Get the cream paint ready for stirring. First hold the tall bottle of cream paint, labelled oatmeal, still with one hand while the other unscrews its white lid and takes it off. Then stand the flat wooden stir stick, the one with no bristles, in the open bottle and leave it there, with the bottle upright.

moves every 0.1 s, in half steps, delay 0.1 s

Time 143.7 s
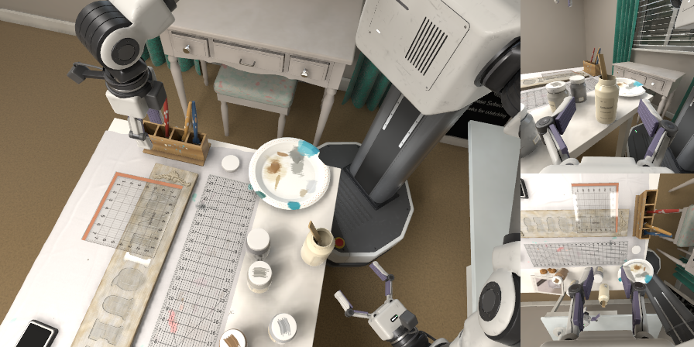C563 R452646343500600501523500597046e509573395 L557710290440500580580500560096e593633263

hold
hold
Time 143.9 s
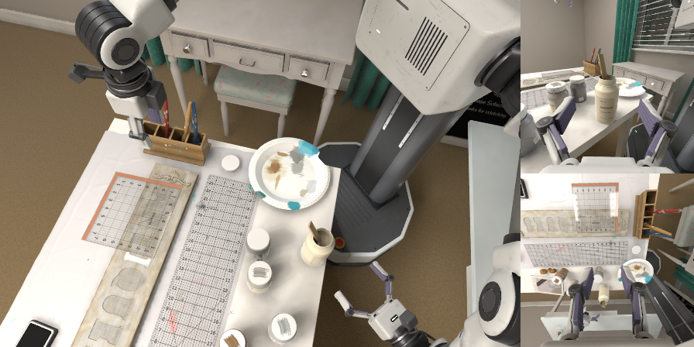C563 R452646343500600501523500597046e509573395 L557710290440500580580500560096e593633263

done
